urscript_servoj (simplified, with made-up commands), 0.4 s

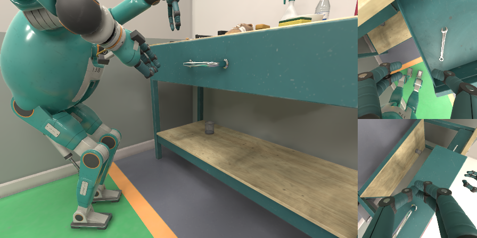R joints 44 119 -58 104 22 54 22, 445 -379 578, 41 80 -44, -25 56 79, 0, tips 0 -6 144, 12 2 146, -12 2 146. L joints 143 23 -80 67 -76 103 -7, 508 -83 717, 10 16 -98, 16 -98 -14, 57, tips 0 36 136, 12 -38 141, -12 -38 140. Torso joints 337. Camera 525 -943 599, -2 95 -30, 100 1 -3
right: servoj([0.7687, 2.0838, -1.0141, 1.8153, 0.3891, 0.9479, 0.3842])
right: rq_move(255)
right: set_thumb([0.000, -0.006, 0.144])
right: set_index([0.012, 0.002, 0.146])
right: set_middle([-0.012, 0.002, 0.146])
left: servoj([2.4998, 0.4055, -1.3943, 1.1702, -1.3243, 1.7968, -0.1175])
left: rq_move(140)
left: set_thumb([0.000, 0.036, 0.136])
left: set_index([0.012, -0.038, 0.141])
left: set_middle([-0.012, -0.038, 0.140])
set_torso([0.337])

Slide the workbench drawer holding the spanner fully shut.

right: servoj([0.7688, 2.0843, -1.0134, 1.8162, 0.3886, 0.9463, 0.3850])
left: servoj([2.5136, 0.4539, -1.3945, 1.2806, -1.3146, 1.8218, -0.0594])
left: rq_move(0)
left: set_thumb([0.000, 0.074, 0.146])
left: set_index([0.012, -0.073, 0.147])
left: set_middle([-0.012, -0.073, 0.147])
